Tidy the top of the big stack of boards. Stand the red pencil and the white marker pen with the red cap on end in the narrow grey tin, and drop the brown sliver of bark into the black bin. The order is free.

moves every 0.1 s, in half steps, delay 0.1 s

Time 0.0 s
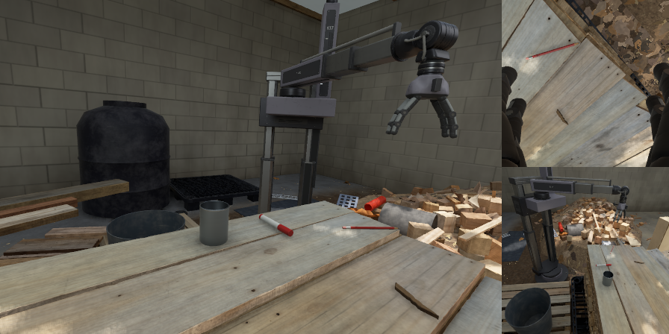C510 R619501429500600500599500484126t518426647i518574647m482574647r482426647e610439453

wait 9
R496500498500504500500
R472500496500520500500t500506500i500494500m500494500r500506500
R444500491500540500500t500512500i500489500m500489500r500511500
R414500488500560500500t500511500i500489500m500489500r500511500
R395500484500574500500t500509499i500489499m500489499r500510499
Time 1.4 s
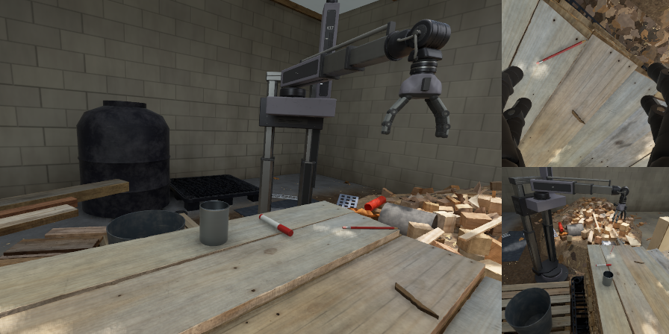C510 R608501428500600500591500459111t518437647i518564647m482564647r482436647e601439452

R386500483500580500500t500506500i500489500m500489500r500511500
R391500482500580500500t500505500i500489500m500489500r500511500
R391500482500582500500t500505500i500488500m500488500r500512500
R385500485501582501500t500507500i500489499m500489499r500511499
R383500483500580503500t500508500i500489494m500489494r500511494
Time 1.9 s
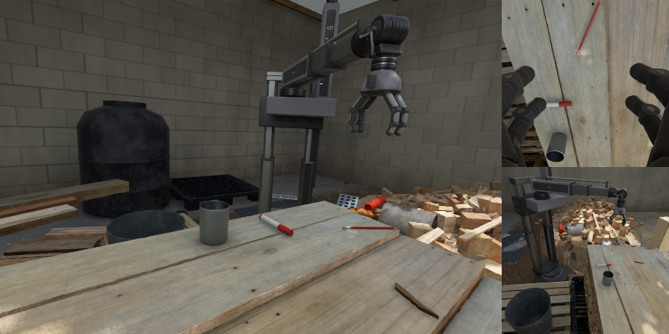C510 R578501423501600500539500408086t518446647i518547647m482547647r482452647e575439448

R388500479499580501500t500508500i500488488m500488488r500512489
R388500479499582501500t500509498i500487485m500487485r500513485
R391500482500582500500t500509495i500489489m500489489r500511489
R389500486501580501500t500509491i500489494m500489494r500510494
R385500485501582501500t500509488i500497498m500497498r500503498
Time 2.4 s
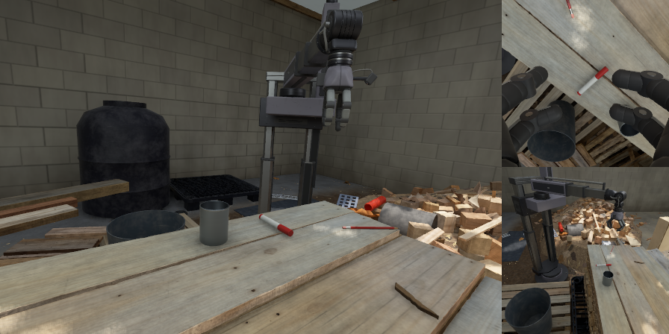C510 R549501419500600500467500406053t518460642i518529631m482529631r482471631e549439444

R385500482500582500500t500511489i500495500m500495500r500505500
R389500481499578501500t500510493r500503500
R413500486500560503500t500508496r500503500
R444500494501542501500t500498502i500496499m500496499r500504499
R475500496500522500500t500506497i500488495m500488495r500513495
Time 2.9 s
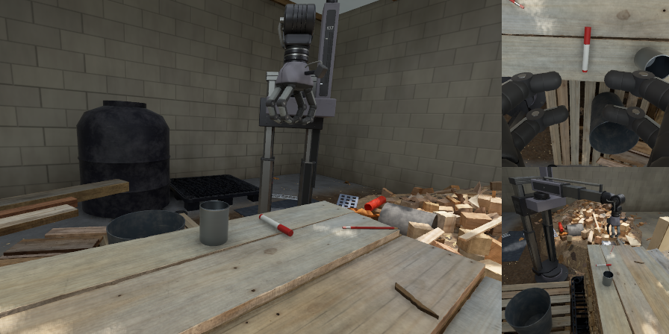C510 R524501415500600500419500442035t518473631i518524631m482524631r482476631e528439439

Rt500502499i500498499m500498499r500502499
Rt500504499i500503501m500503501r500497501
hold
hold
hold
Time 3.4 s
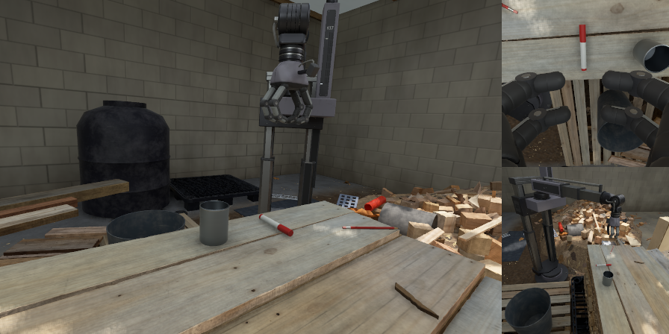C510 R523501415500600500417500444032t518476631i518523630m482523630r482476631e527439439

R500502500
R500508500e500508500
R500518500e500518500
R500528500e500528500
R500538500e500538500
R500546500e500542500
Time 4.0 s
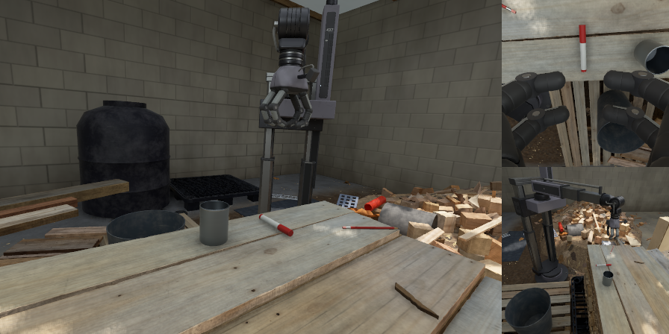C510 R523505415500600500417500444032t518476631i518524630m482524630r482476631e527445439

R500554500e500546500
R500558500e500546500
R500560500e500546500
R500558500e500546500
R500560500e500544500
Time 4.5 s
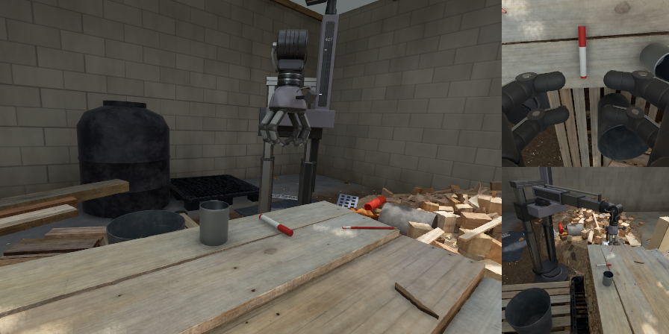C510 R523517415500600500417500444032t518476631i518524630m482524630r482476631e527457439

R500560500e500546500
R500558500e500544500
R500558500e500544500
R500558500e500546500
R500558500e500544500
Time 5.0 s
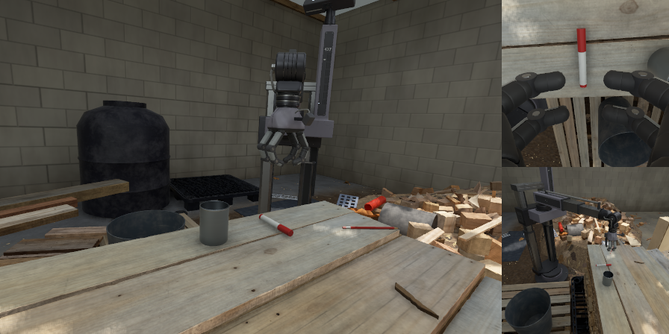C510 R523530415500600500417500444032t518476631i518524630m482524630r482476631e527470439

R500558500e500546500
R500558500e500544500
R500558500e500544500
R500560500e500544500
R500560500e500546500
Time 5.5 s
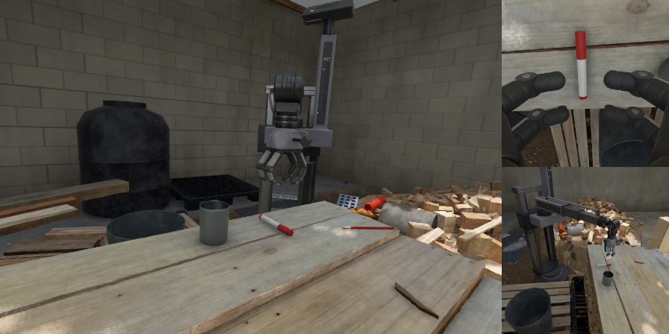C510 R523542415500600500417500444032t518476631i518524630m482524630r482476631e527482439

R500558500e500544500
R500560500e500544500
R500558500e500544500
R500558500e500544500
R500554500e500546500
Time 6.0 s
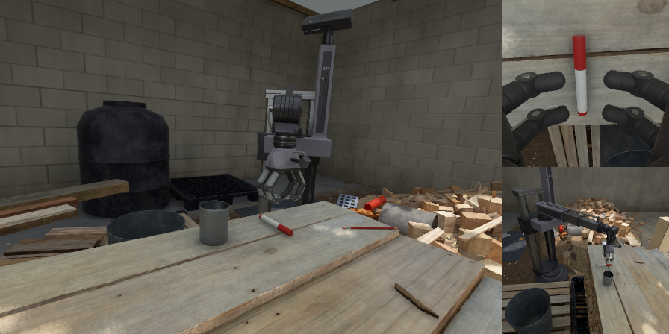C510 R523555415500600500417500444032t518476631i518524630m482524630r482476631e527495439

R500546500e500544500
R500536500e500536500
R500520500e500520500
R500506500e500506500
hold
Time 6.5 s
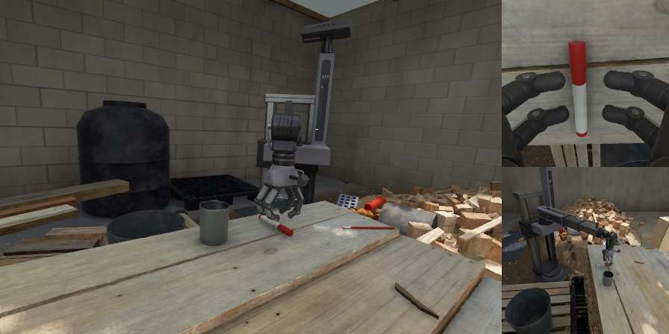C510 R523564415500600500417500444032t518476631i518524630m482524630r482476631e527502439

hold
hold
R509500495
R518500490
R521500487
R518500490
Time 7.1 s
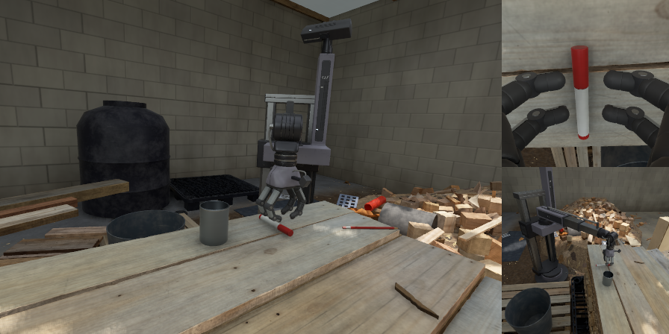C510 R525564413500600500417500444032t518476631i518524630m482524630r482476631e529502438

R510500494
hold
hold
hold
R499504499
R499518499e500518500
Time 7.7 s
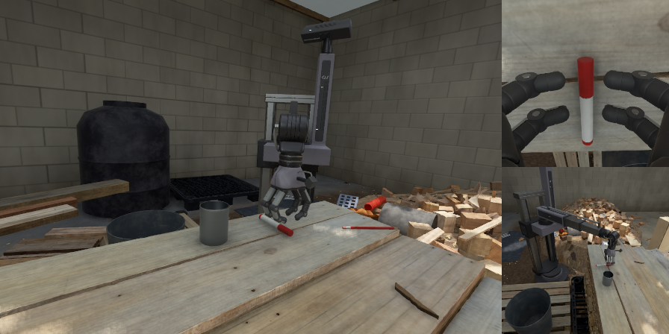C510 R527564412500600500417500444032t518476631i518524630m482524630r482476631e530503437

R500534500e501534501
R500544500e501542501
R500544500e501544501
R500532500e501532501
hold
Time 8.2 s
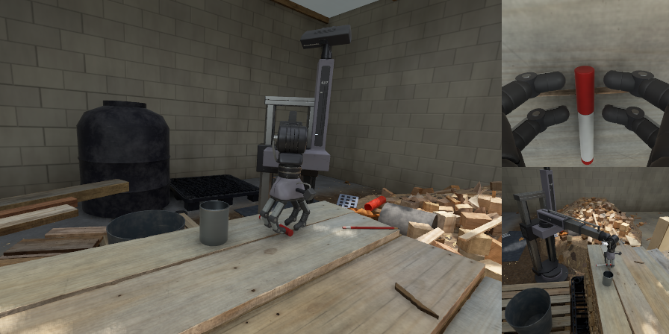C510 R527573412500600500417500444032t518476631i518524630m482524630r482476631e530512437

hold
hold
hold
Rt500502500i500499500m500499500r500501500
Rt500506500i500495500m500495500r500505500
hold
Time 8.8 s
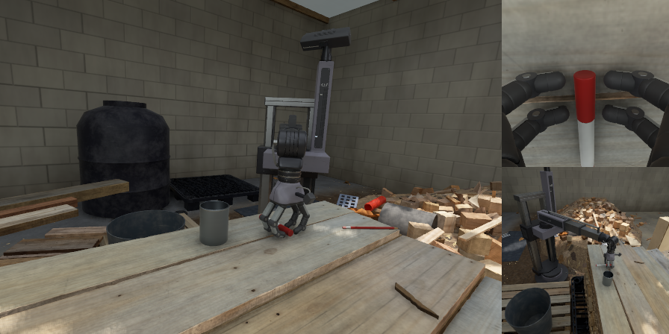C510 R527574412500600500417500444031t518477631i518523630m482523630r482476631e530512437

Ri500495500m500495500r500505500
Rt500502500i500495500m500495500r500505500
Rt500502500i500495500m500495500r500505500
Rt500503500i500495500m500495500r500505500
Rt500503500i500495500m500495500r500505500
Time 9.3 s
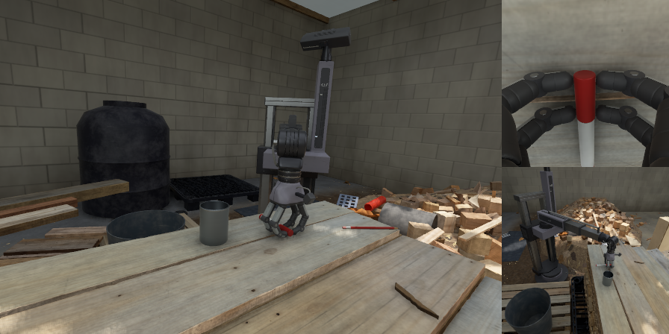C510 R527574412500600500417500444018t518483631i518516631m482516631r482484631e530512437

Rt500499499i500499499m500499499r500501499
Rt500501498i500496498m500496498r500504498
Rt500503497i500493496m500493496r500507496
Rt500505497m500491495r500509495
Rm500492496
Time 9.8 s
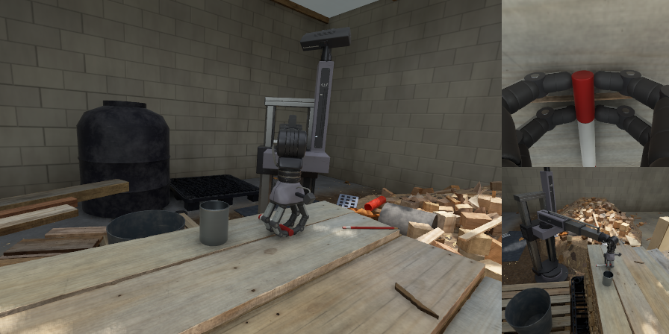C510 R527574412500600500417500444015t518483630i518513630m482515630r482484631e530512437

hold
hold
hold
R500498500
R500486500e501486501
R500470500e501470501
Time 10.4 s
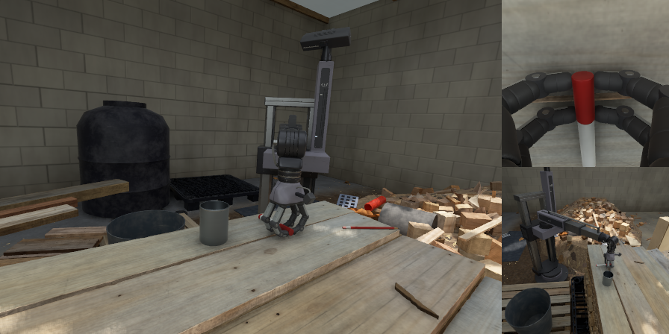C510 R527574412500600500417500444014t518484630i518513630m482514630r482485630e530511437

R500456500e501458501
R500454500e501454501
R500464500e501464501
R500482500e501482501
hold
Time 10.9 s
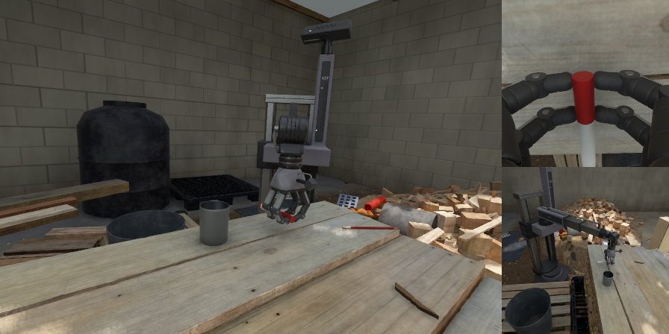C510 R527564412500600500417500444014t518484630i518513630m482514630r482485630e530502437

hold
hold
R491500508495500491500
R479498513488500481500
R472490511478498469500
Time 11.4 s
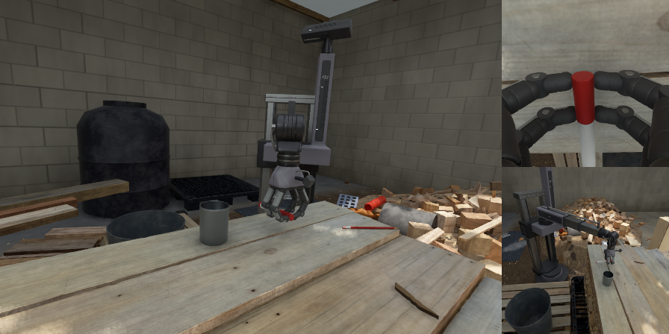C510 R525564413506600496417503444014t518484630i518513630m482514630r482485630e525502440

R476480503470496460500
R473470497464496457500
R472458487460498458500
R474444480456500459500t500503499i500494497
R475432474453500462500
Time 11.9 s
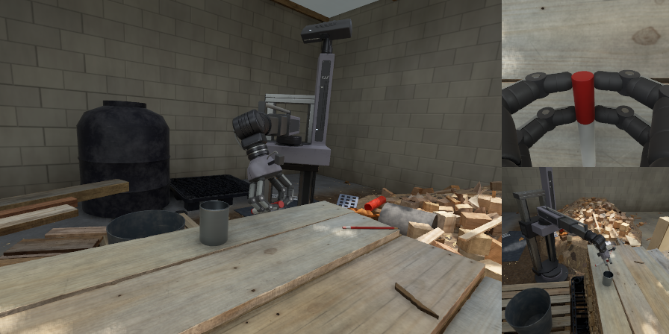C510 R520554410542584466422514439014t518484630i518513630m482514630r482485630e502502455

R468420470450504464500
R456410469448508466500
R447404470448512469500
R439398471448514471500
R432400478451516474500
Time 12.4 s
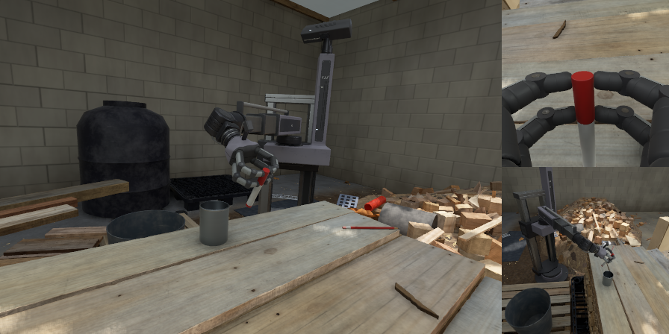C510 R508530402557545431421508440014t518483630i518513630m482514630r482485630e484502466

R427398484452518476500
R417398488453522477500
R414404494457524479500
R428424497467520484500
R456450502478512490500
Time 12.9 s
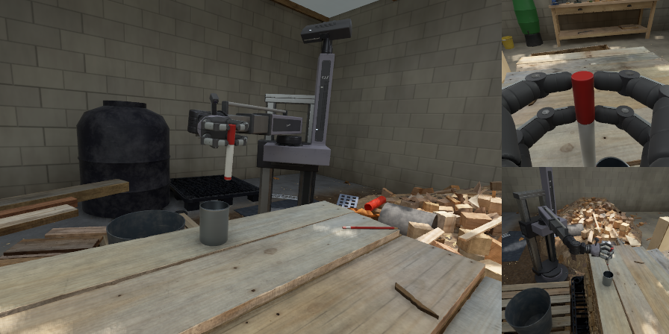C510 R487505399547505412412503453014t518483630i518513630m482514630r482485630e471502474

R480474502489506494500
R493490501
hold
hold
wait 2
R503500500
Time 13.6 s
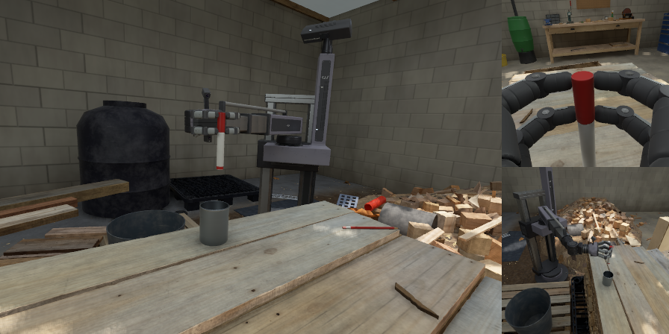C510 R484502399545499411411503455014t518483630i518513630m482514630r482485630e470502475

hold
R501500499
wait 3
R500504500
R500518500e500516500
R500534500e500536500
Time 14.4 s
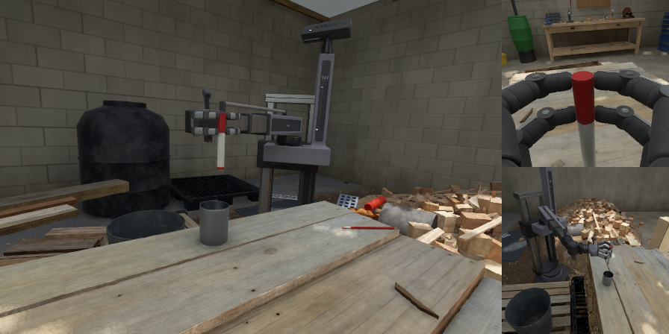C510 R485503399545499411411503455014t518483630i518513630m482514630r482485630e470503475

R500550500e500546500
R500556500e500546500
R500556500e500546500
R500548500e500546500
R500536500497500500500e500542500
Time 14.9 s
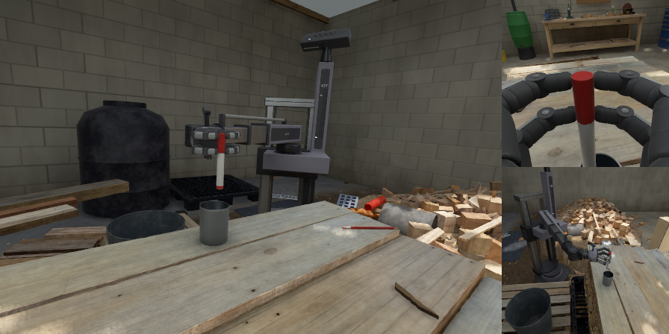C510 R485516399545500411411503455014t518483630i518513630m482514630r482485630e470516475

R500518500e500524500
hold
hold
R500500500
hold
R500502500
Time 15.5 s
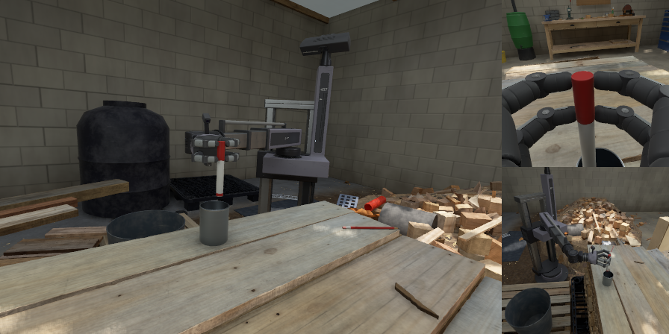C510 R485518399545499411411502455014t518483630i518513630m482514630r482485630e470519475

R500510500e500510500
R500522500e500524500
R500538500e500536500
R500552500e500544500
R500558500e500546500
R500556500e500546500
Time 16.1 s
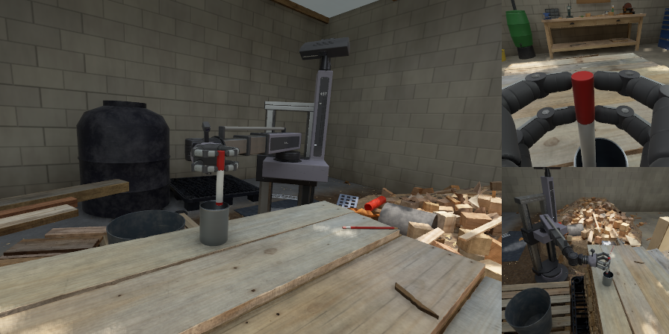C510 R485527399545500411411502455014t518483630i518513630m482514630r482485630e470528475

R500552500e500546500
R500550500t500503499m500492495e500544500
R500550500e500546500
R500546500e500544500
R500534500e500542500
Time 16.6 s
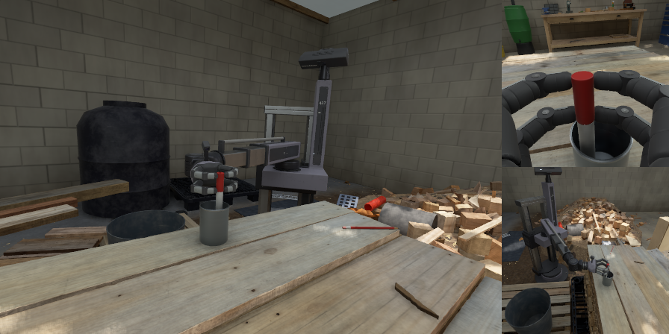C510 R485540399545501411411502455014t518483630i518513629m482514629r482485630e470541475

hold
hold
hold
hold
Rt500503499m500493497
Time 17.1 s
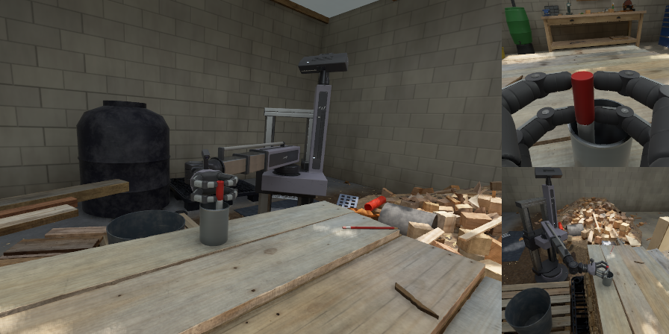C510 R485543399545499411411502455014t518483630i518513629m482514629r482485630e470543475

Ri500495498m500494498r500507497
Rt500501500i500498499m500498499r500503499
Rt500499500i500501500m500500499r500499500
Rm500501500
Rt500498500i500502500m500501500r500498500
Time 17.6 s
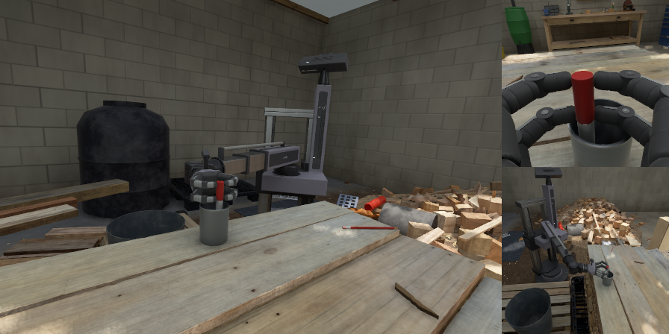C510 R485543399545499411411502455017t518482631i518514630m482515629r482483630e470543475

Rt500498500i500502500m500502500r500498500
Rt500495500i500507500m500505500r500495500
Rt500494500i500509501m500508501r500493500
hold
Rm500505501
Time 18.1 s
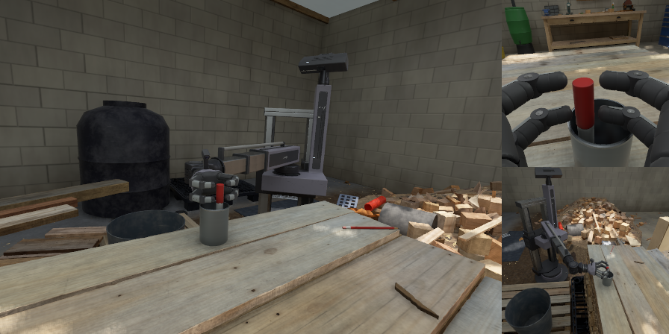C510 R485543399545499411411502455031t518476631i518522630m482522630r482477631e470543475

Ri500503500
hold
Ri500501500m500501500
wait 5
R499500501
hold
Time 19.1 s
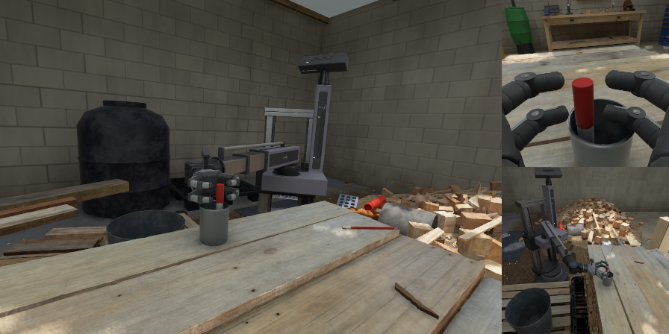C510 R484543399545499411411502455034t518475631i518525631m482525630r482475631e470543475

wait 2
R500498500
R500490500e500490500
R500478500e500478500
R500464500e500464500
R499452499e500458500
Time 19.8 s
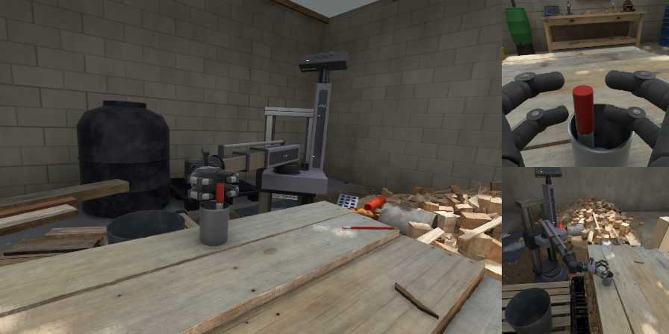C510 R484539399545499411411502455034t518475631i518525631m482525630r482475631e470539475

R500442500e500454500
R500442500e500454500
R500446500e500454500
R500448500e500454500
R500450500e500454500
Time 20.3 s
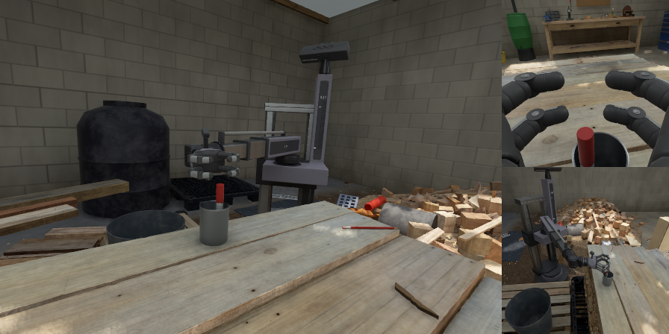C510 R484525399545498411411503455034t518475631i518525631m482525630r482475631e470527475

R500448500e500454500
R500448500e500454500
R500448500e500454500
R500448500e500454500
R500450500e500456500
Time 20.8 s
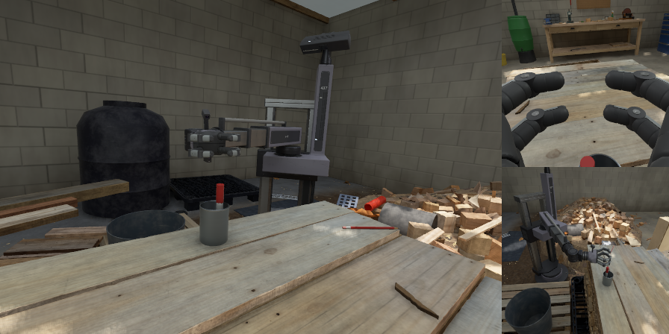C510 R484513399545498411411502455034t518475631i518525631m482525630r482475631e470514475

R500450500e500456500
R500454500e500456500
R500462500e500454500
R500474500e500468500
hold
